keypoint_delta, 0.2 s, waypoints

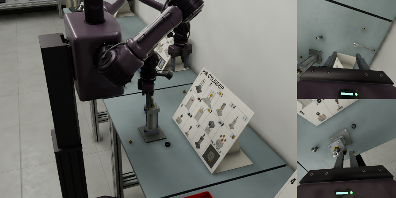R 0 782 1250, 0 100 0, -7 0 -100, 18. L 153 743 1530, 0 100 -1, 88 0 48, 62. Base. Camera 966, 0 52 86, 100 0 0

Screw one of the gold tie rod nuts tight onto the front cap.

R501500503486500498514500501 L500500500 B500500500
